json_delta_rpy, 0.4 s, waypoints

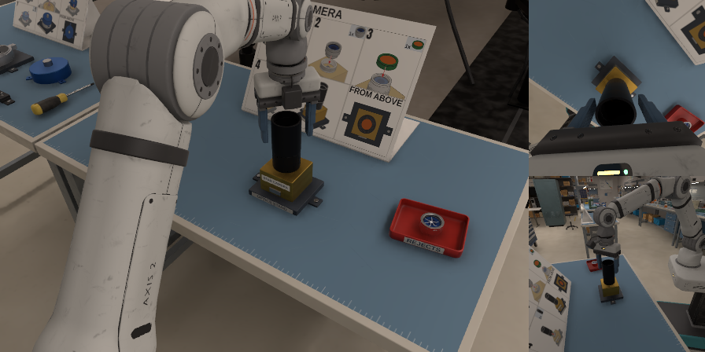R 546 387 1010, 0 0 -100, 95 -33 0, 76. Camera 155 -208 1499, 38 67 -64, 85 -52 -4

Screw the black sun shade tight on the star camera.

{"arm": {"position": {"x": -0.9, "y": -0.2, "z": 2.7}, "rotation": {"roll": 0.3, "pitch": 0.3, "yaw": -0.6}, "grip": 0.82}}
